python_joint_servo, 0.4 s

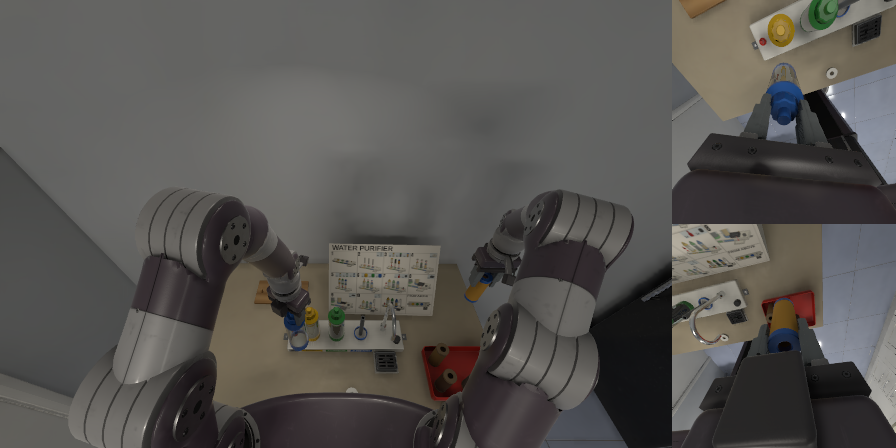R joints 30 36 10 90 -1 43 -28, 447 -414 372, 0 -1 -100, -3 -100 1, 39. L joints -14 11 31 115 1 23 162, 351 116 349, -1 0 -100, -51 -86 1, 36. Torso joints 985. Base. Camera 25 -1 1014, 71 1 -70, 1 -100 0
right.servo_j([0.523, 0.637, 0.177, 1.571, -0.015, 0.751, -0.485])
right.gripper.move(0.039)
left.servo_j([-0.240, 0.185, 0.549, 2.007, 0.011, 0.406, 2.834])
left.gripper.move(0.036)
torso.move(0.985)
base.move(0.000, 0.000, 0.000)

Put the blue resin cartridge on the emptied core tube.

right.servo_j([0.302, 0.511, 0.241, 1.731, -0.005, 0.661, -0.289])
right.gripper.move(0.029)
left.servo_j([-0.240, 0.183, 0.549, 2.008, 0.012, 0.406, 2.833])
left.gripper.move(0.000)
